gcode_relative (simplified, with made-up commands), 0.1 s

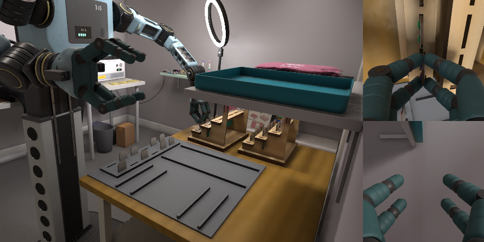R 552 -389 403, 99 14 -1, 1 0 100, 48, tips 18 -32 131, 19 32 131, -19 32 131, -19 -32 131. L 428 369 100, 21 -5 -98, 94 -25 22, 0, tips 19 7 130, 19 -7 131, -19 -7 131, -19 7 130. Base. Camera 785 -735 470, -36 88 -31, 92 40 5

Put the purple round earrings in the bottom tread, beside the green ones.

T1 G91 G1 X0.0 Y0.0 Z0.0 A0.0 B0.0 C0.0 S48.0
T2 G91 G1 X-0.8 Y0.1 Z-1.1
